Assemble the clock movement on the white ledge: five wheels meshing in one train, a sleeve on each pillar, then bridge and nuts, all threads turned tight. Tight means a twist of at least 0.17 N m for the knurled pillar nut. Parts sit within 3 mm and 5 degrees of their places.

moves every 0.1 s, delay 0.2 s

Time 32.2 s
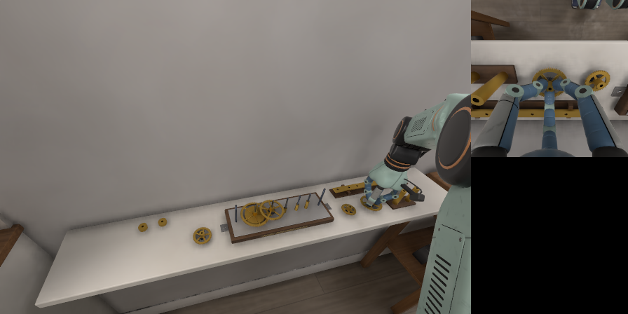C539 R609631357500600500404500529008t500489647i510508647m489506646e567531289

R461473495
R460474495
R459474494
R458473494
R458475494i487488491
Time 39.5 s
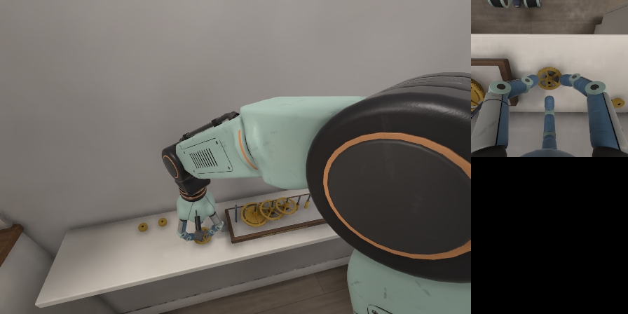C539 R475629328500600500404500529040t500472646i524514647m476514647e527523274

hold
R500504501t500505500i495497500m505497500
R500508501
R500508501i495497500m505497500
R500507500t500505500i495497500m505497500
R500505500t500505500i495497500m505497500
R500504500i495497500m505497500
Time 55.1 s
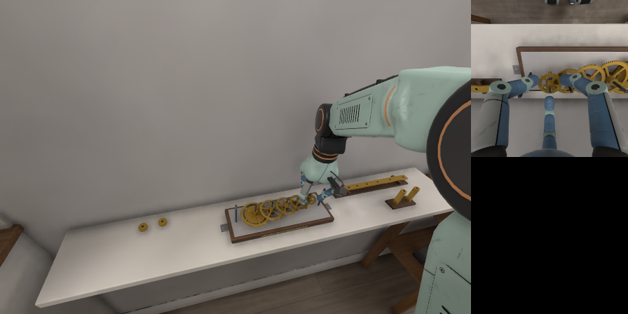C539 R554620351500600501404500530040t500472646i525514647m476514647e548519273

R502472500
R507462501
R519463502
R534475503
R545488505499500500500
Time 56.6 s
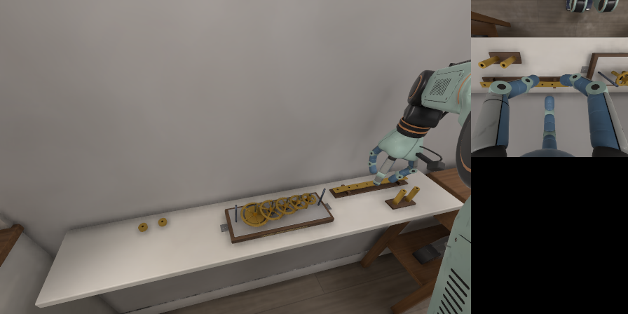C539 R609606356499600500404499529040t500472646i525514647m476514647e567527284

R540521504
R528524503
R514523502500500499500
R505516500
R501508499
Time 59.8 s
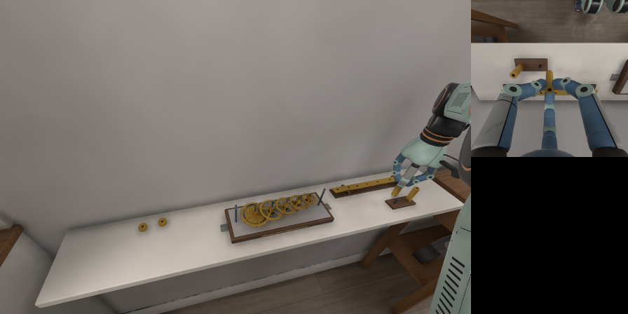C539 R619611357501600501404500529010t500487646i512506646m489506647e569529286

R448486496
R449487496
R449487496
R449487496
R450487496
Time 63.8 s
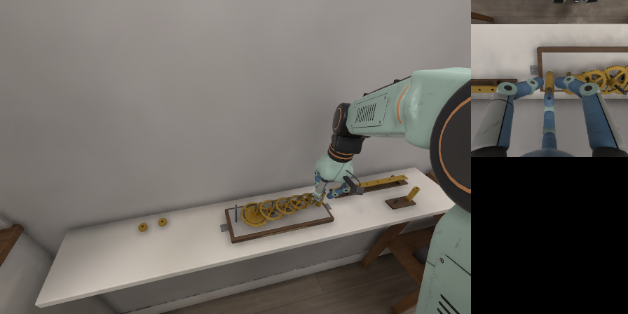C539 R565621353500600503404499529037t500473646i522512646m477513647e550520275

Ri502502501
Ri502503501
hold
R499498500
R499489500i502504501
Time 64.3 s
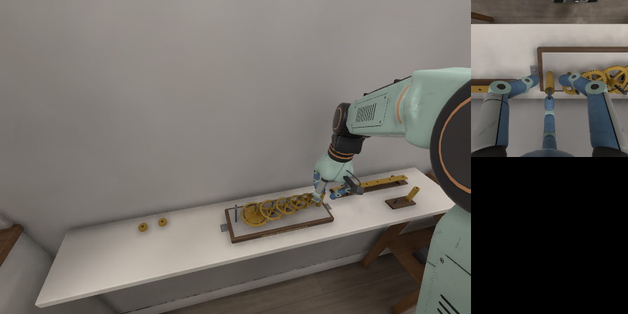C539 R565621353500600503404499529040t500472646i524513646m476514647e550520275

R501478500
R506467500i500501500
R513462501i499499500
R527473503i499498500
R541488505
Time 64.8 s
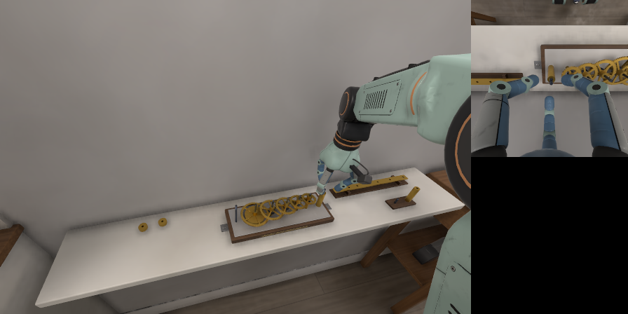C539 R567607353500600503404499529041t500472646i525516647m476514647e550519271

R549499506499500500500
R551504505
R551506505
R550506505
R550507505499500499500
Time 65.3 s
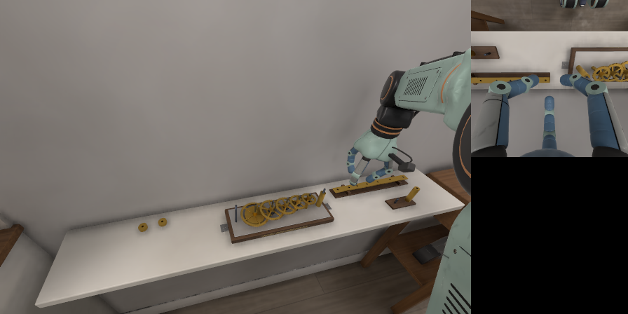C539 R592606356499600502404498529040t500472646i524514647m476514647e558522278

R550507505
R549506505
R549506505
R550506505500500499500
R548507505
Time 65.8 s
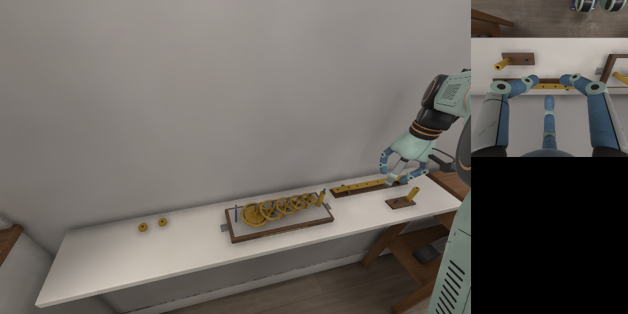C539 R622609359499600501404499529040t500472646i524514647m476514647e572531288

R546511505
R541516504
R527519503500500499500
R512518501
R504511500
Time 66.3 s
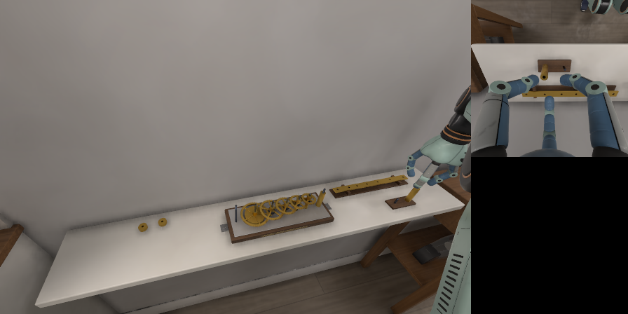C539 R642616361499600500404499529040t500472646i524514647m476514647e586543295

R501504500
hold
hold
hold
R498503500t500505500i495497500m505498500
R498507499
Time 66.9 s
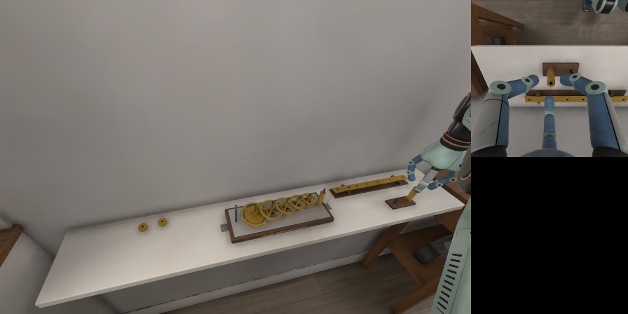C539 R643619361500600500404500529040t500472646i524514647m476514647e587543295

R498508499i495497500m505497500
R499506500t500505500i495497500m505497500
R500505500t500505500i495497500m504497500
R500504500i495497500m505497500
R500503500t500505500i495497500m505497500
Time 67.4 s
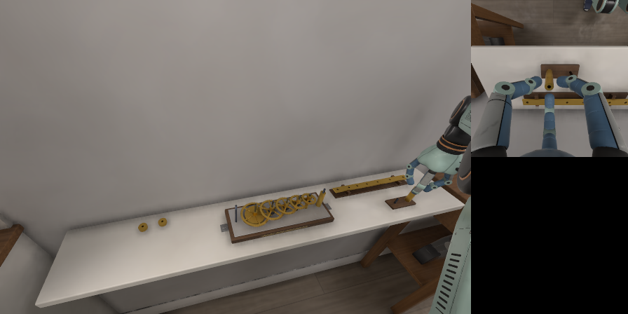C539 R642622361500600500404500529025t500479646i518510647m482510647e587543296

R500503500t500505500i495497500m505497500
Ri495497499m505497499
Rt500505500i495497499m505497499
Rt500501500i498499499m502499499
Rt500504498i493496497m506497497
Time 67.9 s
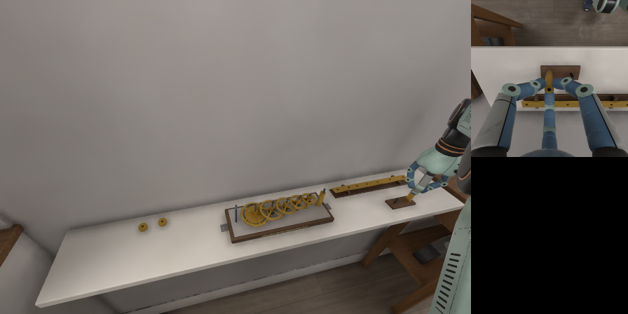C539 R642623361500600500404500529013t500485647i512507647m488507647e587544296

Rt500508495i488493493m511494493
Rt500511494i485492491m514492491
R500498500m514492492
R500490500
R499481500
R491476498
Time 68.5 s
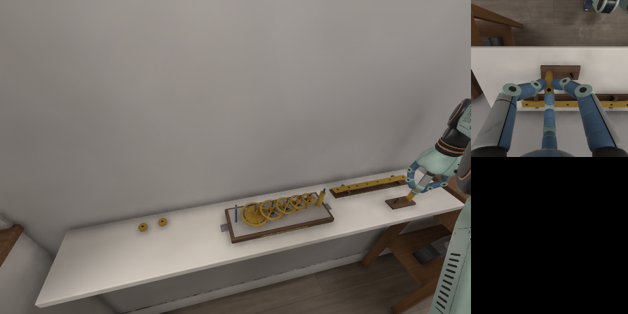C539 R642623361500600500404500529010t500486646i511506646m489507646e587543296

R480476497
R465480495
R454485493
R450488492
R450489492
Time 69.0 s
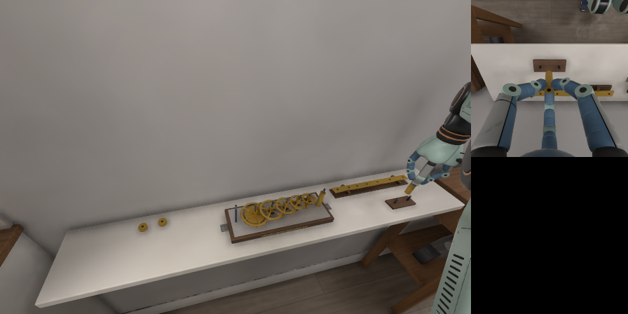C539 R631611359500600501404500529010t500486646i511506646m489506646e576534290

R449489492
R450489492499500501500
R450490492
R449490492
R449489492
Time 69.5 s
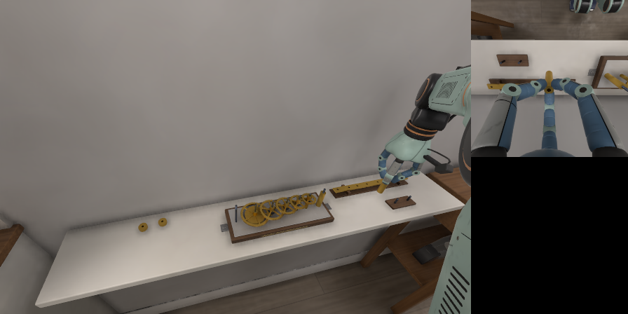C539 R603606354500600500404500529010t500486646i511506646m489506646e561523279

R448489492
R449490492
R448490492
R449492492
R449494492i486494492m513492492
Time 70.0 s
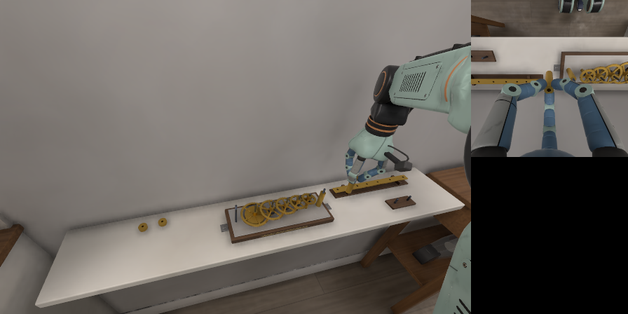C539 R575600350501600500404500529010t500486646i511506646m489506646e550517268

R449496492
R448497492
R449498493
R449499493
R448499492
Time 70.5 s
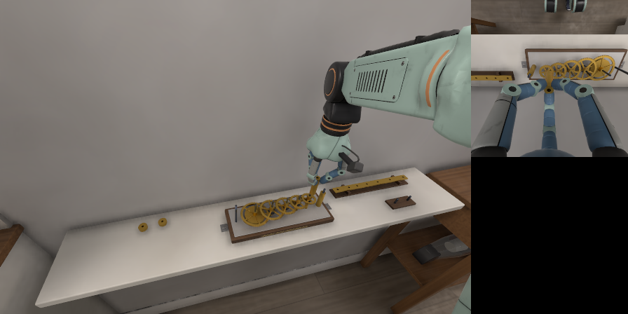C539 R547598345501600500404500529010t500486646i511506646m488506646e546515261

R448499492
R448499493
R449499493
R451499493
R453500493
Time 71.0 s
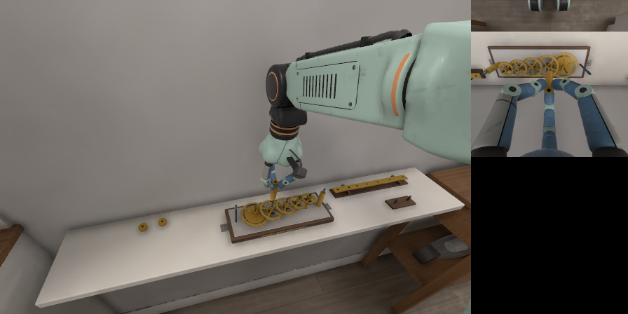C539 R516597340500600500404500529010t500486646i510506646m488506646e544515261

R462503495
R475506497
R488504499
hold
R500500500
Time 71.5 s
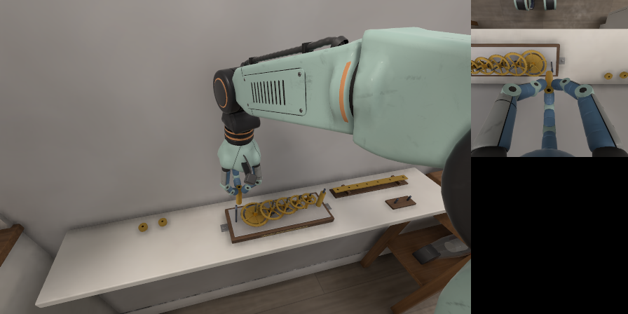C539 R499599338500600500404500529010t500486646i510506646m488506646e540517264

hold
hold
R501503500501500500500
R501506500502500500500
R500507500
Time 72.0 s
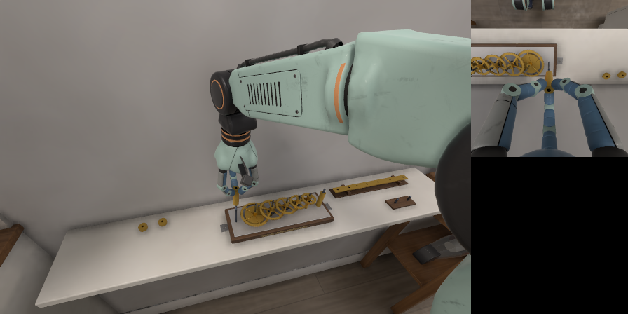C539 R499599338499600500404499529010t500486646i510506646m488506646e540517264

R500507500i487494493m514492492
R500508500
R500510500
R500516500
R500522500
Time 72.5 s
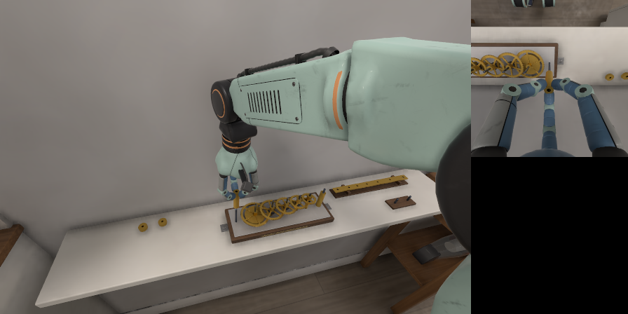C539 R499603338499600502404499529010t500486646i511506646m488506646e540517265

R500525500
R500525500
R500523500
R500519500
R501513500
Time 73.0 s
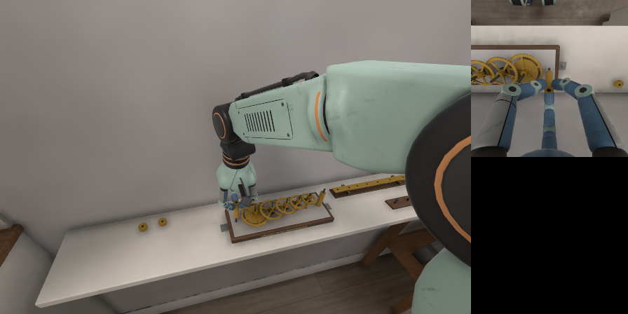C539 R499616338500600501404499529010t500486646i511506646m488506646e538519268

R501508500
R500504500
hold
hold
Rt500505498i493497497m507496497
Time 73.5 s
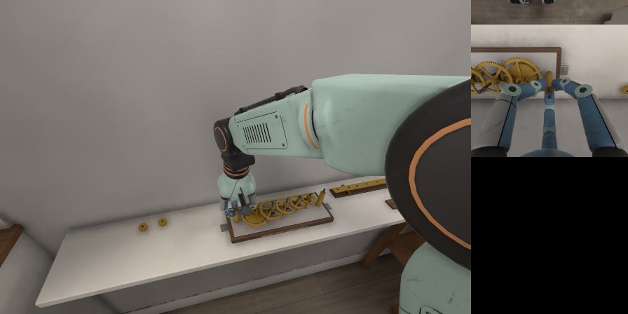C539 R499620338499600502404499529011t500486646i511506647m488507646e537519270

Rt500501500i499500500m501500500
Rt500498500i502501500m498501500
Rt500496500i504502500m496502500
Rt500489500i511506500m490505500
Rt500475500i522513499m480512500
R500500500i521512500m480512500
Rt500485500i514508500m486509500
hold
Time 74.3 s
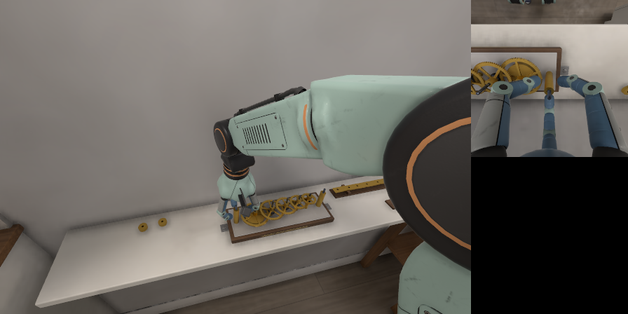C539 R499621338499600502404499529051t500465646i529516646m472516647e537519270

Rm498501500
hold
hold
R500493500
R500482500
R503469501
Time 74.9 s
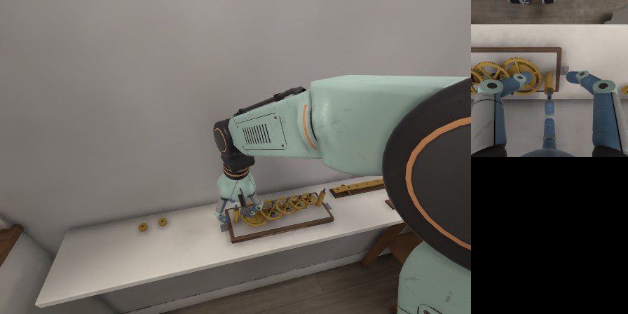C539 R499620338500600502404499529063t500460646i534519647m466520647e538519269

R508459503500498500500
R520462507500495500500
R536475512500491499500
R547489516500489499500
R551496517500487500500
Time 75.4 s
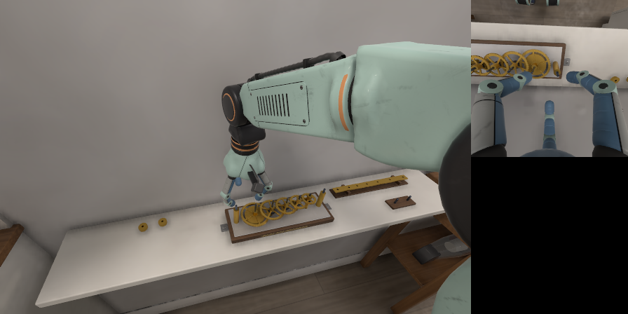C539 R508603341499600502402499522063t500460646i534519647m466520647e542516264

R551500516500487499500
R551501517500488499500
R552501518500487499500
R552501517500487499500
R551500516500488499500
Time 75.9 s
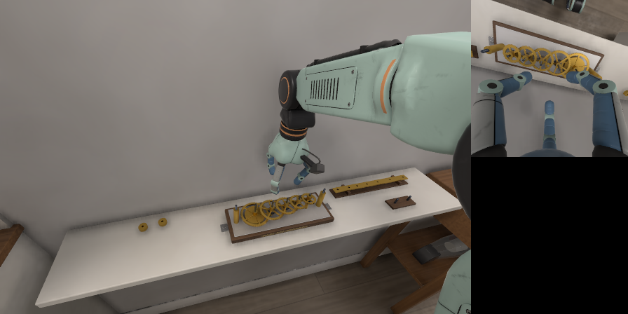C539 R536602350499600502400499498063t500460646i534519647m466520647e545517266

R552501517500488499500
R552501517500487499500
R552501517501487499500
R551503517501488499500
R550507517500488499500
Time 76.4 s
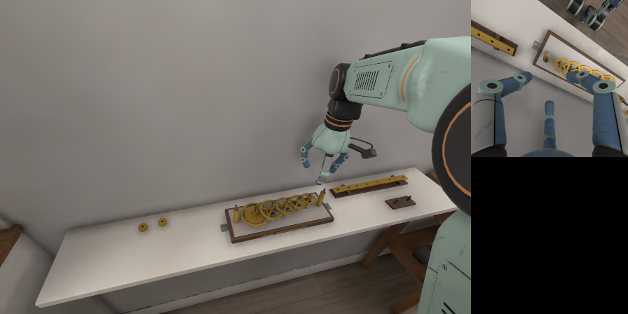C539 R564602359499600501403499474063t500460646i534519647m466520647e551520275

R549511516500488499500
R549516516500488499500
R549519516501488499500
R548520516501488499500
R547520515501488499500
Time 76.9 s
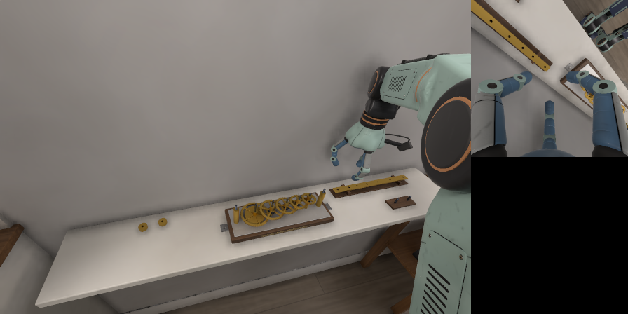C539 R591608368499600501412499452063t500460646i534519647m466520647e561529288

R548521516501488499500
R545525515500489499500
R538530513500491499500
R527531509501494499500
R515528505501497499500
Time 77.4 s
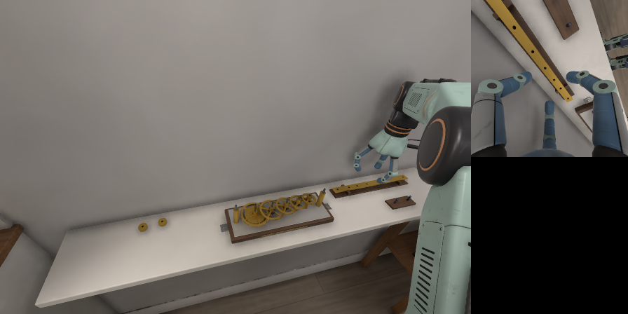C539 R615621376499600500424499435064t500460646i534519647m466520647e575543301

R504519502
hold
R500502500
hold
hold
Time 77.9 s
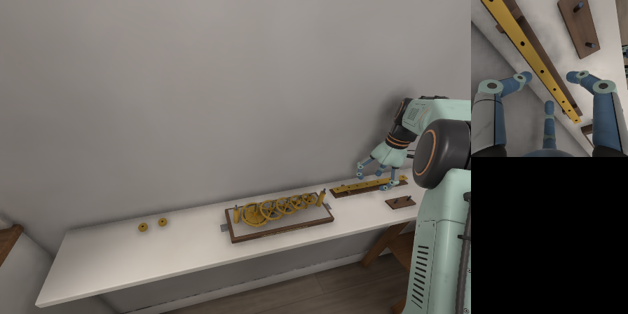C539 R620629377500600501426501433064t500460646i534519647m466520647e578547303

R499500500500499500500i496498501
hold
R500500500500500500500
Ri495497500
Ri495497500
Ri495497500
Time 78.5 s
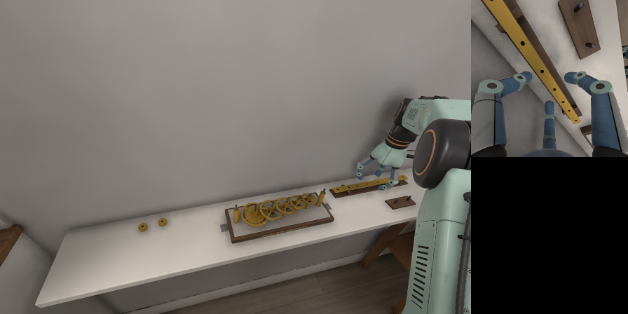C539 R620629377500600501426501433060t500460646i530517648m466520647e578547303

Ri495497499
Ri495497499
hold
hold
R499503500i498499500
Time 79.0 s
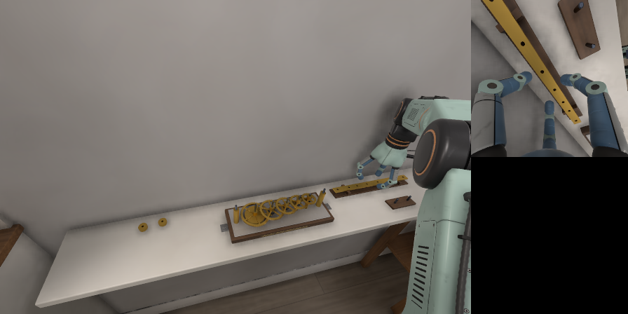C539 R620629377500600501426501433055t500460646i524513647m466520647e578547303

R498506500501499500500
R499508500
R500507500
R500508500
R499507500
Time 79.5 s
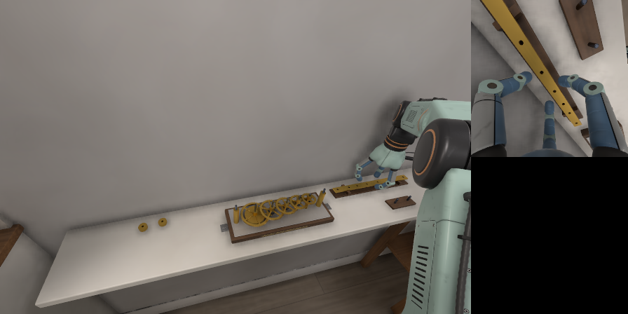C539 R619632377500600502427501432054t500460646i521512647m466520647e578547303

R499504500
R500501500
hold
hold
Ri494497501
hold
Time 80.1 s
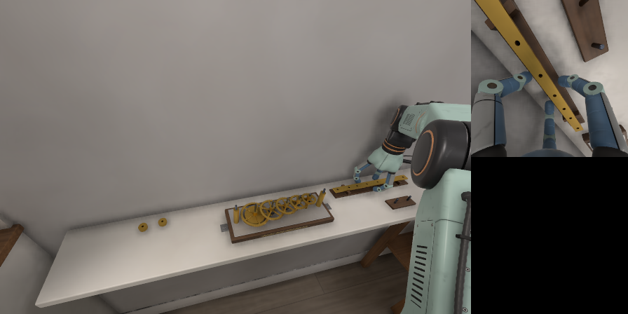C539 R619634377500600502427501432054t500460646i521512647m466520647e578547304

Ri494497501
Ri492495499
Ri492495498
Ri491494497
Ri490494496
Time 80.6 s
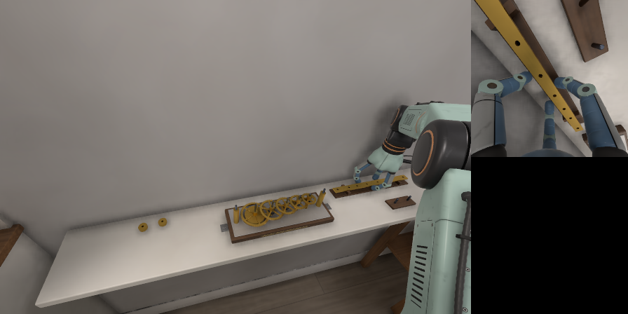C539 R619634377500600502427501432047t500460646i513508648m466520647e578547304

Ri490494495
Ri490494495
Rt500501500
Rm502502500
Rt500502500i492495496m503502500
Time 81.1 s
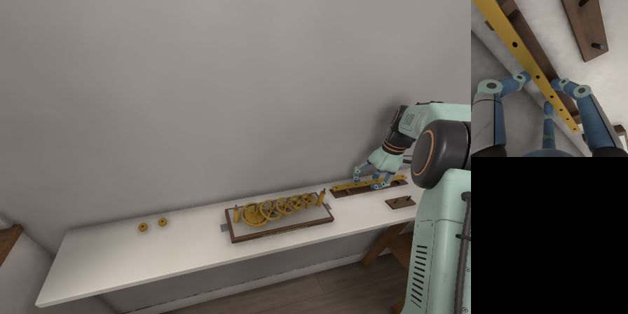C539 R619634377500600502427501432046t500459647i509505647m464519647e578547304

hold
R500499500
R500498500
R500497500
R500496500
R500496500
R500497500
R500498500
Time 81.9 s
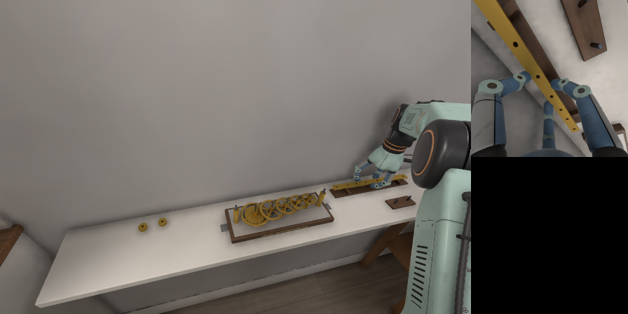C539 R619633377500600502427501432046t500459647i510505647m464519647e578547303

R500498500
hold
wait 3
R500499500
R500495500
R500489500
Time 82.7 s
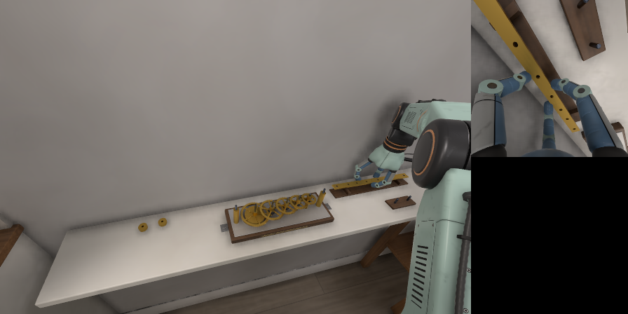C539 R619632377500600502427501432046t500459647i510505647m464519647e578547303

R500482499500501500500
R500477497500502500500
R500475492500507500500
R500475486500513500500
R501475482500515500500
